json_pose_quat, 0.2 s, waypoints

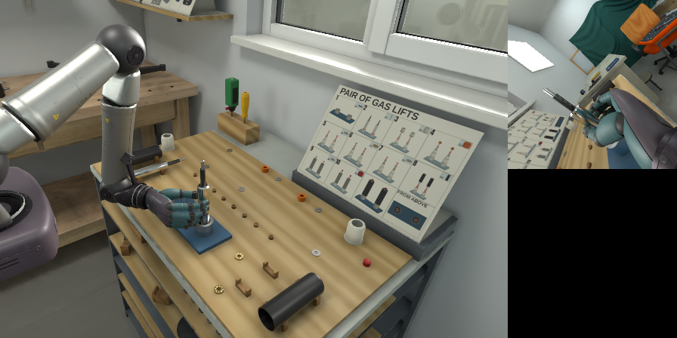R 457 -97 122, 91 -42 -3, -42 -91 3, 21, tips 15 29 124, 21 66 125, 4 66 125, -13 66 122, -28 64 109. Base. Camera 101 -680 629, 57 64 -52, 77 -64 5
{"arm": {"position": [0.457, -0.097, 0.122], "rotation": [0.160, 0.702, -0.144, 0.679], "gripper": 0.021, "thumb": [0.015, 0.029, 0.124], "index": [0.021, 0.066, 0.125], "middle": [0.004, 0.066, 0.125], "ring": [-0.013, 0.066, 0.122], "little": [-0.028, 0.064, 0.109]}, "base": [0.000, 0.000, 0.000]}

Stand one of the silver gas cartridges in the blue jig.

{"arm": {"position": [0.457, -0.097, 0.116], "rotation": [0.160, 0.703, -0.143, 0.678], "gripper": 0.006, "thumb": [0.016, 0.058, 0.113], "index": [0.021, 0.050, 0.120], "middle": [0.005, 0.057, 0.122], "ring": [-0.013, 0.061, 0.120]}}
